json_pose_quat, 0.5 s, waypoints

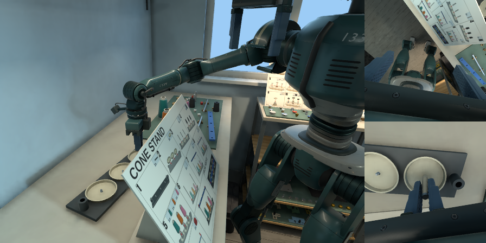R 538 -308 884, 0 -1 -100, -52 -85 1, 12. L 352 -9 1257, 0 0 -100, 0 -100 0, 110. Base. Camera 689 350 1295, -40 -81 -42, -90 43 3
{"right": {"position": [0.538, -0.308, 0.884], "rotation": [0.003, 0.963, -0.271, -0.001], "gripper": 0.012}, "left": {"position": [0.352, -0.009, 1.257], "rotation": [0.000, 1.000, 0.000, 0.000], "gripper": 0.110}, "base": [0.000, 0.000, 0.000]}

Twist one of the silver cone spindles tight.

{"right": {"position": [0.536, -0.308, 0.884], "rotation": [0.006, 0.670, -0.742, 0.004], "gripper": 0.000}}
